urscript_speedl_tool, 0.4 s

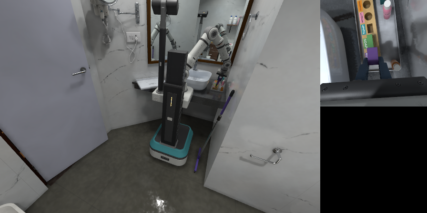R 694 573 1431, 5 93 36, 87 14 -48, 21. Base. Camera 1434, 2 56 83, 100 -3 0

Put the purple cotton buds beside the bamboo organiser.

speedl(in_tool([-0.033, 0.002, 0.049, 0.05, -0.01, -0.06]), a=5)
rq_move(220)
set_base([0.000, 0.000, 0.000])
